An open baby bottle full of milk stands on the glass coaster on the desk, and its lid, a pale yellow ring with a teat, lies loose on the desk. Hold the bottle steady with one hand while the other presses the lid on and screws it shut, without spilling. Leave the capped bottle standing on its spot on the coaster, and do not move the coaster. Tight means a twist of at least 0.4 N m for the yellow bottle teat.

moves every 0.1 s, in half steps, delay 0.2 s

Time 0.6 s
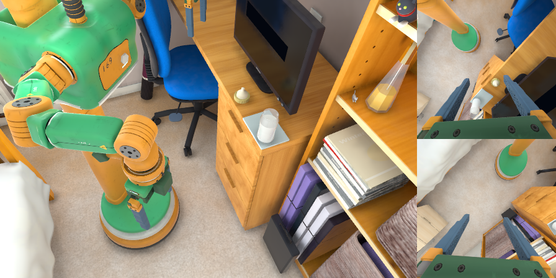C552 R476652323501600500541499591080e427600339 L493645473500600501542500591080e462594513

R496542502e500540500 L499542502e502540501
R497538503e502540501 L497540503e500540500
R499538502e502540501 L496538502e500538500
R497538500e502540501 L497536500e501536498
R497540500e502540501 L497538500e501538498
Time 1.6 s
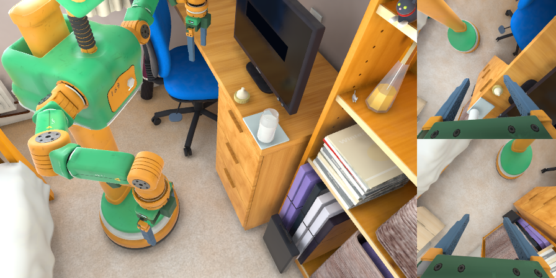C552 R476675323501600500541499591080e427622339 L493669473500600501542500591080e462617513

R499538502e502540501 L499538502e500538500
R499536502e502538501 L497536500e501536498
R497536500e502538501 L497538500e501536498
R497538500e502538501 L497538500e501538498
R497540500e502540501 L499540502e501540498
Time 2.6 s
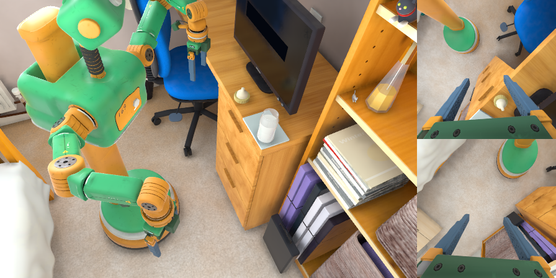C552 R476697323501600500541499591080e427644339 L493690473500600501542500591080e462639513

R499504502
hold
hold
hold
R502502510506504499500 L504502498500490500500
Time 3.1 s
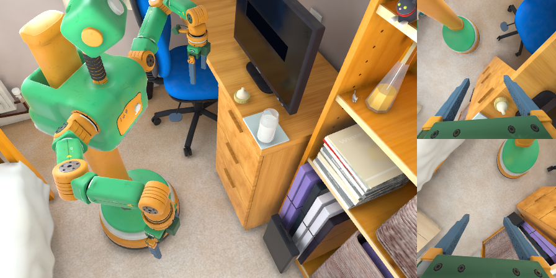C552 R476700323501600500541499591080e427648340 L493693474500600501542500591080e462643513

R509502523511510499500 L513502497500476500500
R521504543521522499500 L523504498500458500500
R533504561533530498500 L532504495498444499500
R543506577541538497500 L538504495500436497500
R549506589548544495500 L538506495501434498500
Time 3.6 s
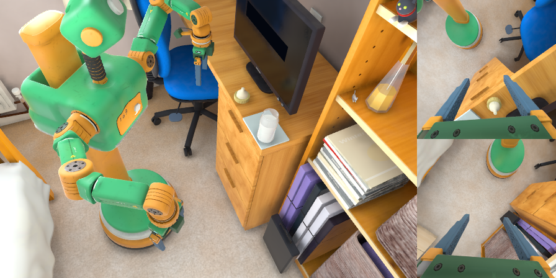C552 R479700330502599513552488585080e430649340 L497694473499600501519500598080e463640511

R552504591551546495500 L536506494498436499500
R553502593552548496500 L536504494498434499500
R553502593552548496500 L538504495500434497500
R555502591552548496500 L538504495500434497500e522492474
R554500588552546496500 L538504495498434499500e528504479
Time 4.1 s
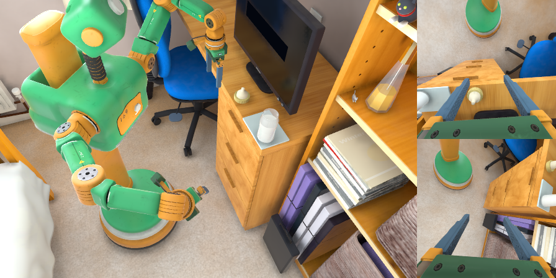C552 R494702354518584551579457543080e435656340 L508695471499600501458499591080e467634503

R556498587552546496500e480554481 L536504494498436499500e530508483
R557496585552548493500e480564484 L536504494500436497500e531510484
R558496584552550493500e483556489 L536504494500434497500e531512481
R558496581552548496500e494552498 L536504494498434499500e529510477
R556496580552548496500 L538504495498434499500e529510477
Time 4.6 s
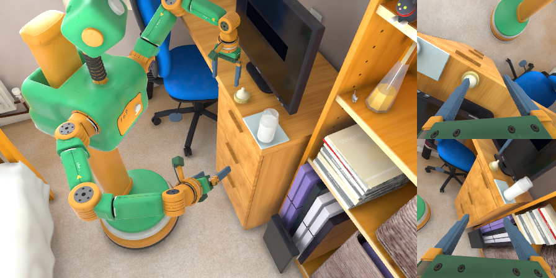C552 R509702376545557569584448488080e430668336 L518697470499600500416499554080e475635497

R558496578553548495500 L538506495500434497500e529512477
R555496576553548495500 L538506495500436497500e529516477
R553496574552548496500 L536504494498436499500e530520476
R551496570549546496500 L533504494498440499500e529518474
R545498562545542495500 L525502495501454498500e522516479
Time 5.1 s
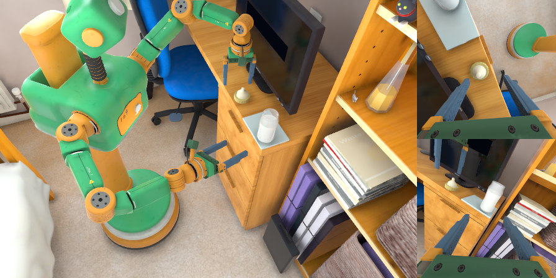C552 R527702399580519557560470426080e434679338 L530698468499600500401499487080e483638491

R536500550537534496500 L515502497501470498500e516514487
R523498535527524499500 L507500498498484499500
R512498520517516498500 L498498499498496499500
R504498508
R499498502501502498500
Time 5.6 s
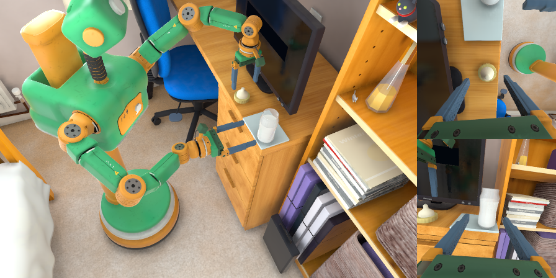C552 R537702413594502534534497406080e448690354 L535699468499600500410499456080e488642486

R498498499
hold
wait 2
R496498499 L494500498
R494498498
L496498499
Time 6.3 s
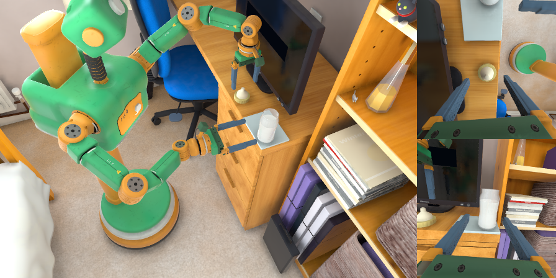C552 R538702414595500531531500405080e449691357 L535699468500600500410500457080e487642487

hold
hold
hold
R512500502 L496510502
R527500504 L495524503
R545502508 L496540505
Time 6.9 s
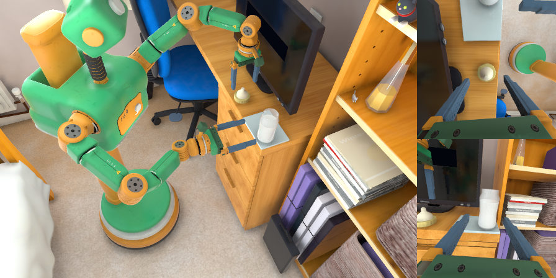C552 R538702414595500531531500405080e449691356 L535699467500600500410500457080e487641487

R558502511498500499500 L495552506
R561500517 L495554503
R557498518 L497550500
R545498514 L497538500
R529500508 L497526500
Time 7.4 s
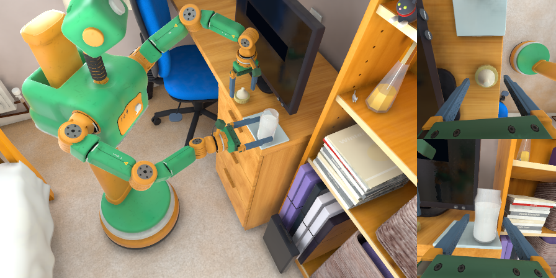C552 R551703417595500531531499405080e454692367 L534710469500600500410500457080e488645490

R513500503 L496512499
hold
hold
R496498499500502500460 L497498500500500500460
R496498499500502500460 L497500500500500500460
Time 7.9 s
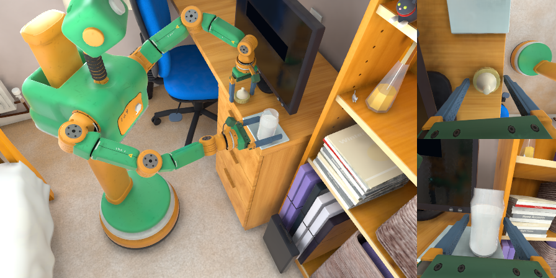C552 R559703419595500531531499405080e457692378 L534717469500600500410500457080e489647491

R496498499500500500460 L497500500500500500460
R496498499500500500460 L497498497501500498460
R496498499500500500490 L497498497501500498490
R496498499500500500490 L497498500500500500490
R496498499500500500490 L497500500500500500490
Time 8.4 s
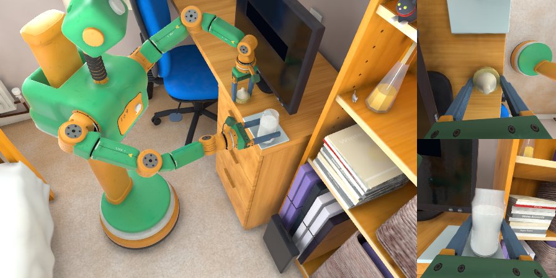C552 R559703419595500530530499405057e457692378 L534717469500600500410500457059e489647491

hold
hold
hold
hold
hold
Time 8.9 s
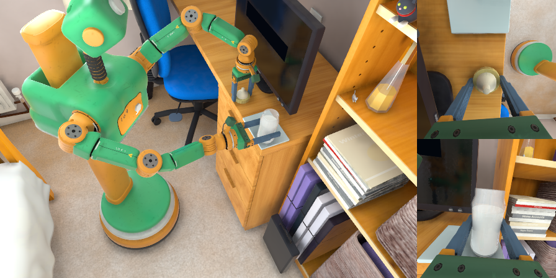C552 R559703419595500530530499405057e457692378 L534717469500600500410500457059e489647491

hold
R494498498
hold
hold
hold
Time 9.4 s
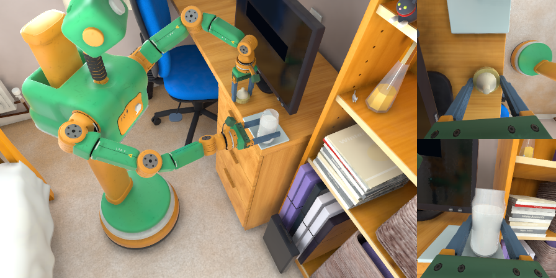C552 R559703419595500530530499405057e457692377 L534717469500600500410500457059e489647491

R496486499 L497486500
R494474501 L496472499500496500500
R484460507500498500500 L494452498500480500500
R466456516 L494438498500460500500
R439470533500494497500e498474465 L493432496500432500500
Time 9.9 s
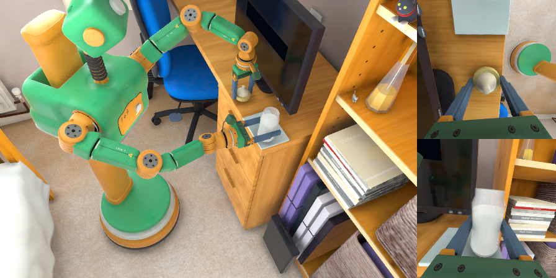C552 R559700419595501530530499405057e458691376 L534713469500600500411500454059e488645491

R418490547501490498500 L492432494500410500500e497484485
R407504553500490500500 L492432494500398500500e500488482
R405510556500490500500 L493434496499396502500e501488477
R406520555501490498500 L489436494499396502500e499484473
R410528553501490498500 L485442487500394500500e493480474
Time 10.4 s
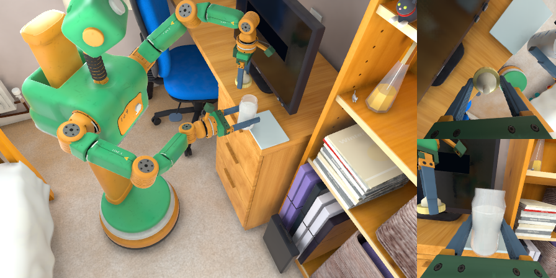C552 R540696430593501536536498407057e457686367 L533694468500600500468500405059e486639487

R424530546501492498500 L473458473502394501500e491484485
R438526537501492498500 L459474461500394503500e491488498
R457518527 L450490451499396502500e486490507
R473510517502496501500 L443502443499396502500e488492508
R486504507 L441504439497396503500e493496505
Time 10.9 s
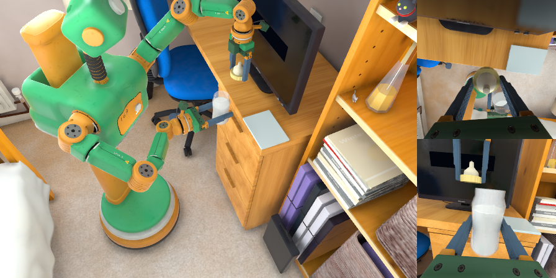C552 R520704442590500543543498410057e454694368 L527682461500600501564500423059e483634484

L442504442497400503500e499498502
L449504448497412503500e497494495
L457504457497430503500e492488488
L470504470499452502500e492490488
L481502482499470502500
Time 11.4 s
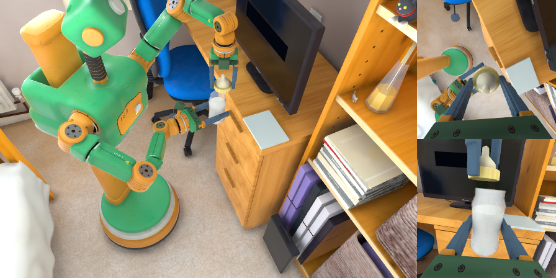C552 R518705444590500544544499410057e453695368 L513683446500600501600500503059e480632484

L489500491497486500500
L494500498500496500500
hold
hold
hold
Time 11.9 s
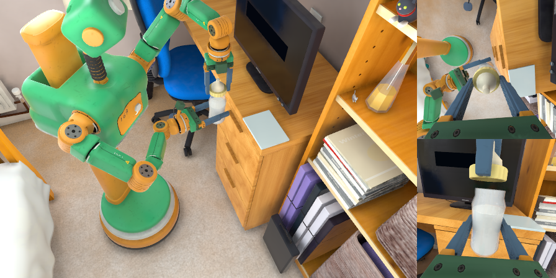C552 R518705444590500544544499410057e453695369 L510683443500600500597500522059e478630483

hold
R498500499
hold
R498500499
hold
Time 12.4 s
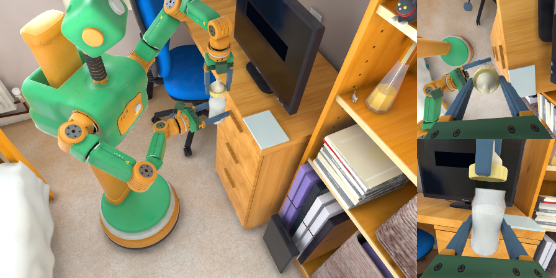C552 R518705444590500544544499410057e453695369 L510683443500600500598500522059e478630483

R497498500
hold
L498502496
L498508493
L499512492
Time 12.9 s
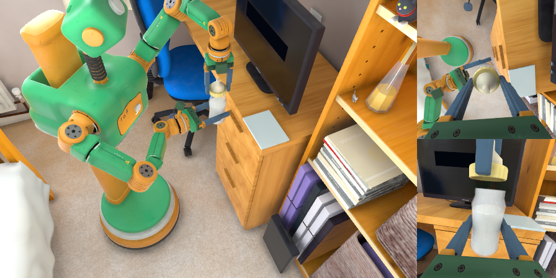C552 R518705444590500544544499410057e453696369 L510684443500600500598500522059e478630483

L501516493498500499500
L498516496
L497514497e511512506
L498510499
hold
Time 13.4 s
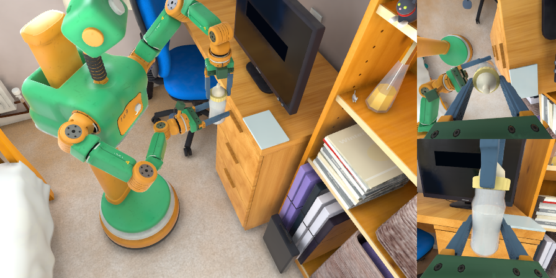C552 R518705444590500544544499410057e453696369 L510688441500600500598500522059e479630482

hold
hold
L496508499
L497516500500502500500
L498512499500518500500
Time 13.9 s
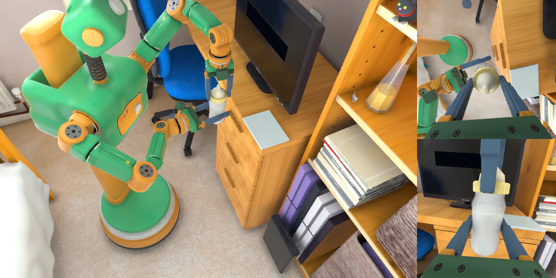C552 R518705444590500544544499410057e453696369 L511689441500600500598500522059e480632483

L498506499501540498500
L497506500501568498500
L497506500498590499500e516518508
L498506499500600497500
L500506500500602497500
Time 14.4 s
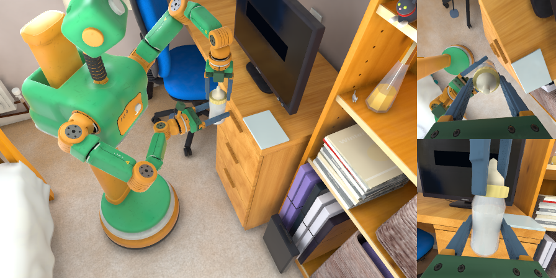C552 R518706444590501543543499410057e453696369 L510690441499600500599501483059e482633483

L500506500500602497500e515520504
L500506500500604497500
L501506498500604497500
L500504497500604497500
L500504497497604497500e513518506
